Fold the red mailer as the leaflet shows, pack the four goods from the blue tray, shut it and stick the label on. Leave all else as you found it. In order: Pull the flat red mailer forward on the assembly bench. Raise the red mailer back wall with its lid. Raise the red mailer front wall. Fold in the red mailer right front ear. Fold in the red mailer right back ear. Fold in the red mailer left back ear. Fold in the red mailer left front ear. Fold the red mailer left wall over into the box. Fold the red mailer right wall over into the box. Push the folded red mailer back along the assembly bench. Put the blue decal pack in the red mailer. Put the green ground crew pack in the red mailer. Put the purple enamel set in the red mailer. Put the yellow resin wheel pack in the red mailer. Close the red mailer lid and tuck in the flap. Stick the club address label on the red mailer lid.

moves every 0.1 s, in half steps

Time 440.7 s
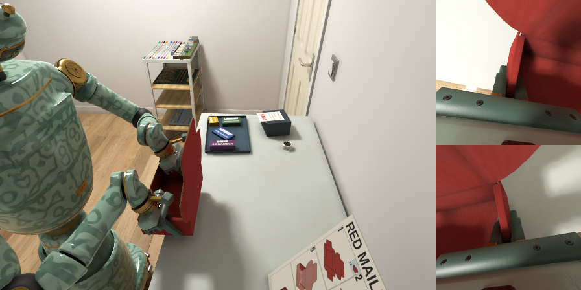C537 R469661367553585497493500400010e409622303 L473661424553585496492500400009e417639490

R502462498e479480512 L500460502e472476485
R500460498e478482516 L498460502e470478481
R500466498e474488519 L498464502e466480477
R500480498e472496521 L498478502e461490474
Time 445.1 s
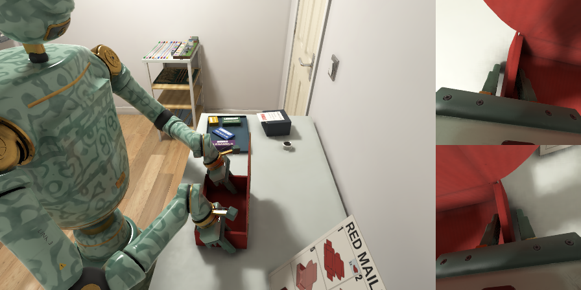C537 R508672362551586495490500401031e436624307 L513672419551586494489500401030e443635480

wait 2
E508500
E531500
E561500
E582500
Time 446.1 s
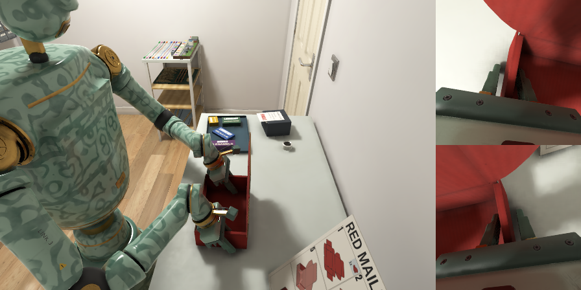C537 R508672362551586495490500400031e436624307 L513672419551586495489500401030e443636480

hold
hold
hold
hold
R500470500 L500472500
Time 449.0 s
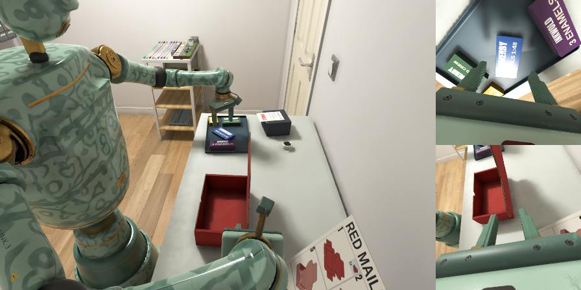C537 R516625343508561579600500490040e441600289 L503658508500600500419500441078e433608524

hold
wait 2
R498500499 L498498499
R496498499 L496498499
hold
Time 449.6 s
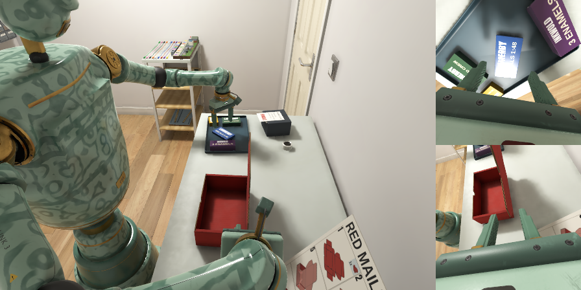C537 R516626343508562578600500490040e440600289 L503658508500600500419500441078e432608525

hold
hold
L504522499500490500500
L507544498500480500500
L505554497500482500500
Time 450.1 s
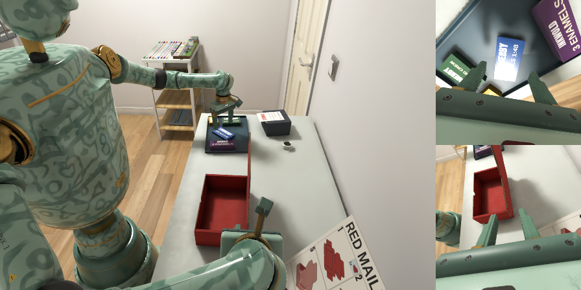C537 R516625343508562578600500490040e440600289 L503662507500600500424500435078e433610523

L501550498500490500500
L498546499
L498538499
L500524500
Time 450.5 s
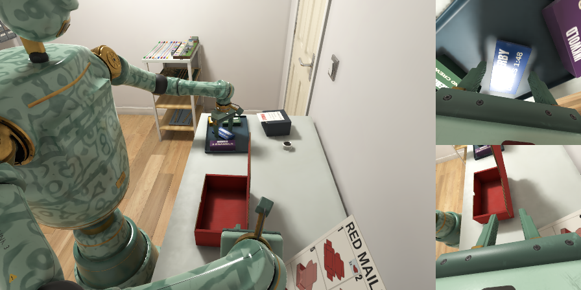C537 R516625343508562578600500490040e440600289 L504672507500600500427499432078e433614520

hold
hold
L498498499501500498497
hold
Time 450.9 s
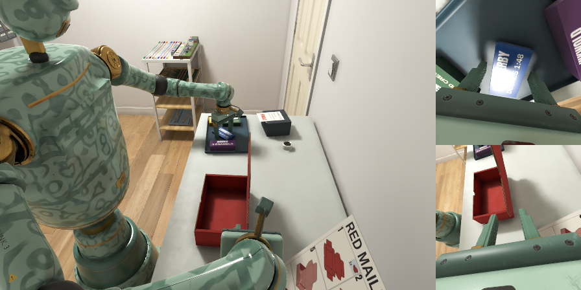C537 R516625343508562578600500490040e440600289 L504673507500600500426500432075e432615520

L500500500500500500497
L500500500
L498498499500500500497
L498498499
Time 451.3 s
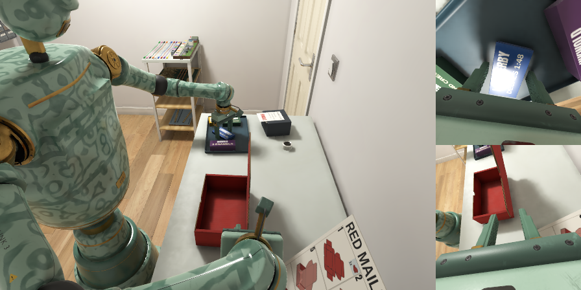C537 R516626343508561578600500490040e440600289 L504673507500600500426500432069e432615520

L500498500500500500497
L500500500
L500500500500500500497
hold
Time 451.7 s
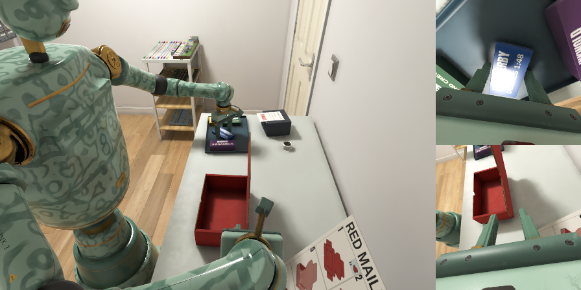C537 R516625343508561578600500490040e440600289 L504673507500600500426500432063e432615520

L498498499500500500497
hold
L498500501500500500497
L499500502
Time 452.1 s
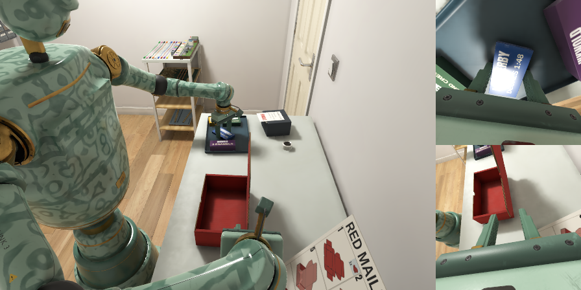C537 R516625343508561578600500490040e440600289 L504673507500600500426500432057e432615520

L500500500500500500497
Le499506496
L498498499500500500497
hold
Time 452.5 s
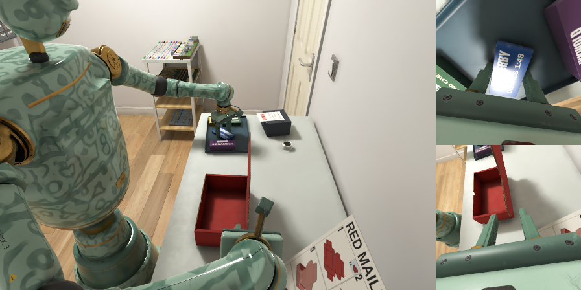C537 R516626343508561578600500490040e440600289 L504673507500600500426500432055e432616519

hold
L500500500
hold
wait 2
L500468500
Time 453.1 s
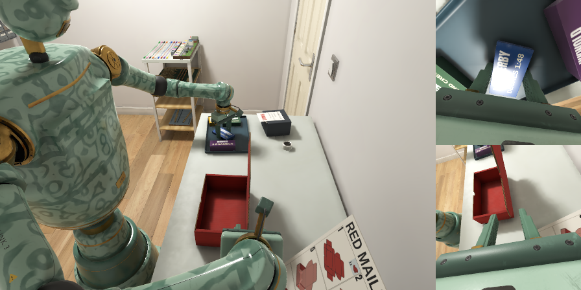C537 R516625343508562578600500490040e440600289 L504673507500600500426500432055e432616519

L499436498500498500500
L496412486500496500500
R498500499 L491410468500494500500
L483426438500488500500
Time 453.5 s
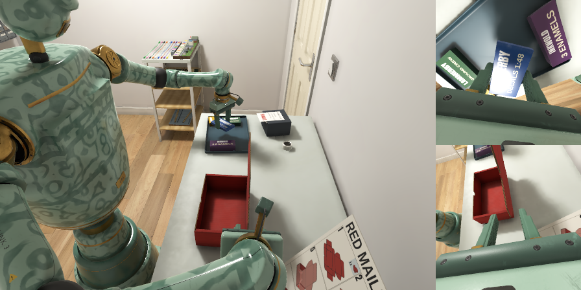C537 R516626343508562578600500490040e440600289 L503656503501600500429501430055e433608524

L475448411500484500500
L471464397499480502500e521496492
L469468394499480502500e529500486
L470468393498480501500e537498482
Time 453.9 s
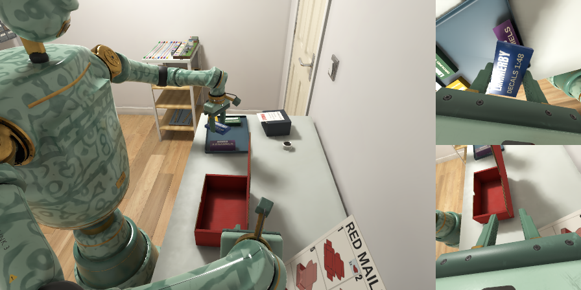C537 R516626343508562578600500490040e440600289 L497648482500600501439501421055e437606523

L470468393498480499500e542494477
L470468393500480500500e549494469
L472470393499480502500e556494461
L483478392498478501500e563498450
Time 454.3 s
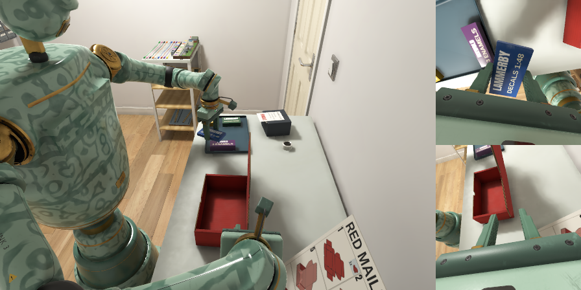C537 R516626343508561578600500490040e440600289 L491642460500600501452501412055e447604517

L493488387498478501500e567502437
L507498387500480500500e567508424
L517506388500480500500e562512412
L523514390498480499500
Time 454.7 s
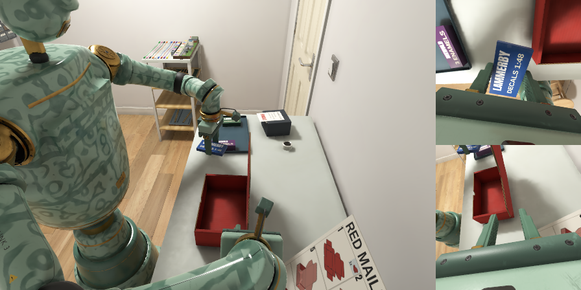C537 R516626343508562578600500490040e440600289 L493643437500600501466501406055e461605502

L528518389498478499500
L529518392498478499500e537514398
L529516392498480499500e530514396
L528516394498480499500e521512396
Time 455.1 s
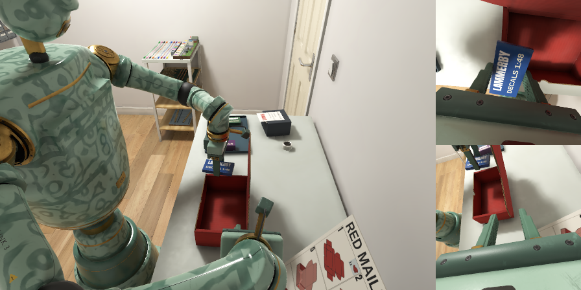C537 R516626343508562578600500490040e440600289 L499646415499600501480500402055e470608481

L527516399499482498500e516508400
L521514418499484498500e509504417
L515510444499490498500e503504442
L509504471498494499500
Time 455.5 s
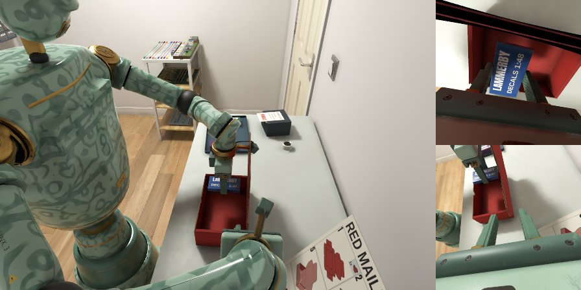C537 R516626343508561578600500490040e440600289 L503649399500600501489501401055e472608464

hold
hold
hold
hold
hold
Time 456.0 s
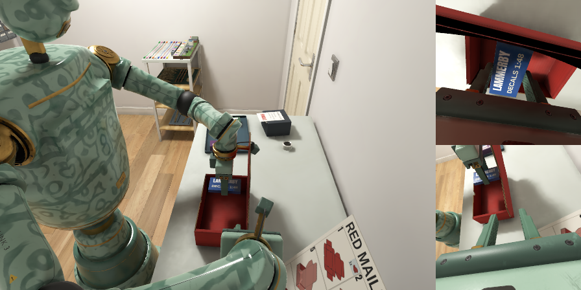C537 R516626343508561578600500490040e440600289 L504649399500600500490500400055e472608462

L498526499
L499554498
L497574497
L498576499
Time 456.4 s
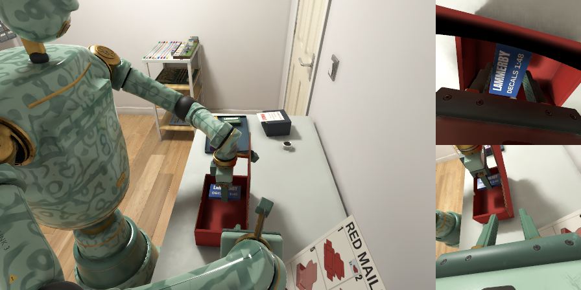C537 R516626343508562578600500490040e440600289 L504658399500600500490500401055e469614461

L498570501
L498558501
L498542499
L500532500501500498515
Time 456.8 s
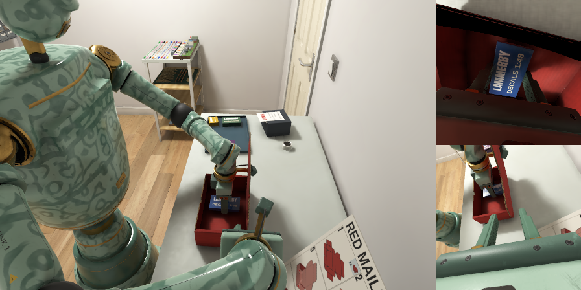C537 R516626343508562578600500490040e440600289 L503671399500600500490500401055e465619460

L500518500
hold
hold
hold
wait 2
